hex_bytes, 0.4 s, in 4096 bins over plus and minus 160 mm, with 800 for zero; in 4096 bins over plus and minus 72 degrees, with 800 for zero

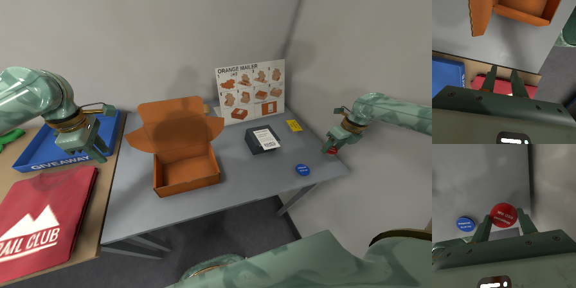R 486 474 384, 1 100 -1, 97 -1 26, 54. L -346 354 264, -1 100 0, 28 0 -96, 30. Base. Head -16 49. Camera 548, 0 76 65, 100 0 0

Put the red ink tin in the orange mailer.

87D46C5BF800800800934800800800800800800B98800800800800800
